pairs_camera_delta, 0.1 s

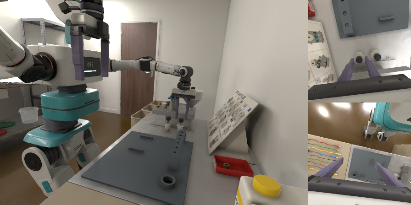R -197 -91 522, -6 97 24, 22 -22 95, 128. L 157 85 925, -6 97 24, -95 -13 28, 43. Base. Camera 394, 6 -97 -24

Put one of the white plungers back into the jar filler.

R: position x=+0 y=+0 z=+0 | L: position x=+0 y=+18 z=+6 rotation rx=+0.0 ry=+0.0 rz=-0.1 | base forward=+0 left=+0 turn_left=+0.0
